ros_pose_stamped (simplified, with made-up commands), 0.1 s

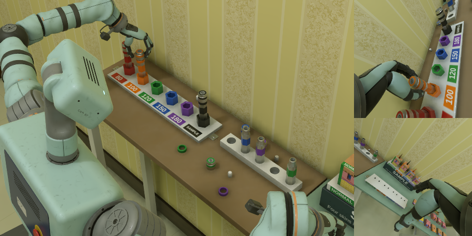R 315 -470 329, 0 0 -100, 100 0 0, 81, tips 13 -10 103, 18 89 104, 3 90 105. L 507 483 123, -1 0 -100, -89 45 1, 31, tips 12 -17 105, 20 -61 106, 6 -61 105. Base. Camera -212 -875 1237, 39 63 -67, 82 -57 -5
right_pose: {position: {x: 0.3150, y: -0.4697, z: 0.3288}, orientation: {x: -0.707, y: -0.708, z: 0.001, w: 0.001}}
right_gripper: {position: 0.0806}
right_thumb: {thumb_x: 0.0126, thumb_y: -0.0103, thumb_z: 0.1033}
right_index: {index_x: 0.0178, index_y: 0.0890, index_z: 0.1043}
right_middle: {middle_x: 0.0034, middle_y: 0.0896, middle_z: 0.1053}
left_pose: {position: {x: 0.5072, y: 0.4830, z: 0.1233}, orientation: {x: 0.525, y: -0.851, z: -0.004, w: 0.003}}
left_gripper: {position: 0.0310}
left_thumb: {thumb_x: 0.0125, thumb_y: -0.0174, thumb_z: 0.1045}
left_index: {index_x: 0.0199, index_y: -0.0609, index_z: 0.1058}
left_middle: {middle_x: 0.0058, middle_y: -0.0612, middle_z: 0.1051}
base: {forward: 0.0000, left: 0.0000, turn_left: 0.000}

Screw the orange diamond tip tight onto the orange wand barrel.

right_pose: {position: {x: 0.3170, y: -0.4704, z: 0.3292}, orientation: {x: -0.707, y: -0.708, z: 0.000, w: 0.001}}
left_pose: {position: {x: 0.5089, y: 0.4819, z: 0.1239}, orientation: {x: 0.699, y: -0.715, z: -0.001, w: 0.004}}
left_gripper: {position: 0.0313}
left_thumb: {thumb_x: 0.0121, thumb_y: -0.0174, thumb_z: 0.1045}
left_index: {index_x: 0.0199, index_y: -0.0608, index_z: 0.1058}
left_middle: {middle_x: 0.0057, middle_y: -0.0613, middle_z: 0.1051}
base: {forward: 0.0000, left: -0.0001, turn_left: 0.000}
